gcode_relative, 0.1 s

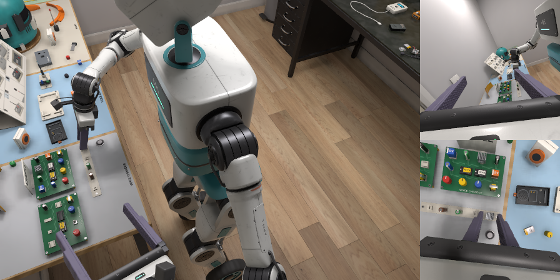R 389 -234 828, 28 0 -96, 1 -100 0, 36. L 368 291 1171, 29 -95 -7, -91 -26 -32, 128. Base. Camera 294 647 1814, -26 -57 -78, -92 40 2

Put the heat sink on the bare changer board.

G4 P0
